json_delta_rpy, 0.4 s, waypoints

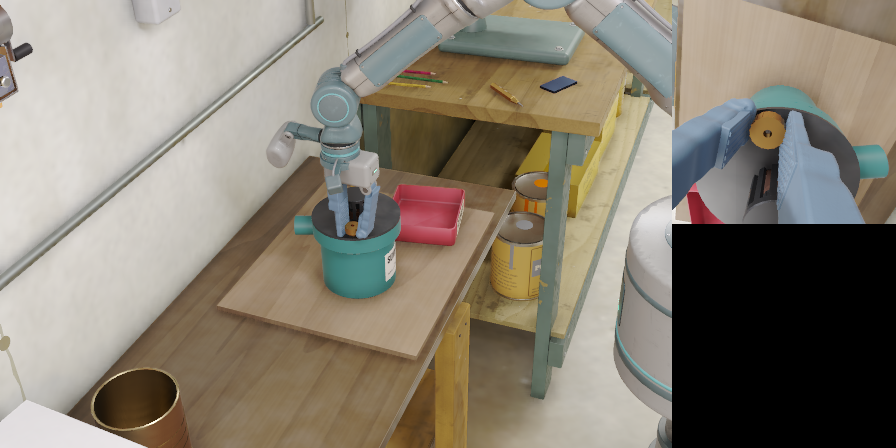R 607 213 169, 0 -1 -100, 100 5 0, 24. Base. Camera -58 1294 1017, 45 -70 -55, -86 -50 -6

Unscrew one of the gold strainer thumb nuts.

{"arm": {"position": {"x": -5.8, "y": 9.8, "z": 0.6}, "rotation": {"roll": 0.9, "pitch": 0.8, "yaw": 55.8}, "grip": 0.00}, "base": {"forward": -0.1, "left": 0.3, "turn_left": 0.0}}
